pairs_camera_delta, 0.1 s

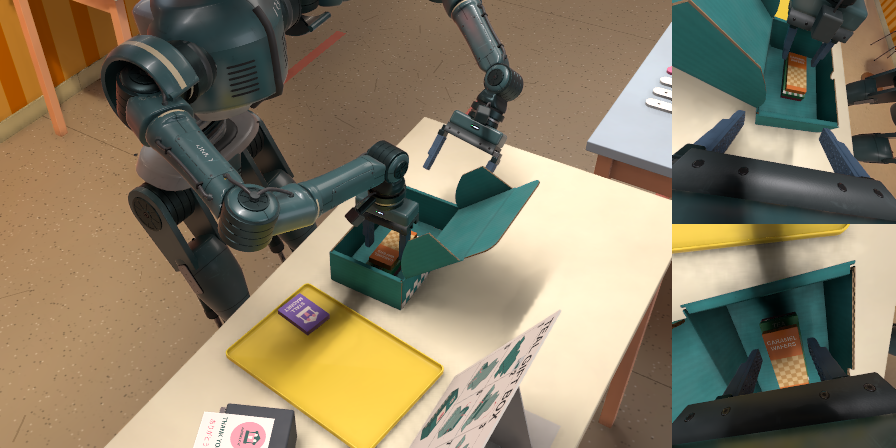R 97 43 1601, 4 73 68, -84 -34 42, 64. L 233 -94 1661, -46 87 15, -79 -48 39, 104. Base. Camera 1179, -3 -74 -68

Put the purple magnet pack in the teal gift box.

R: position x=-6 y=-29 z=-31 rotation rx=-0.1 ry=-1.8 rz=-1.5 grip=+8 | L: position x=+0 y=+0 z=+0
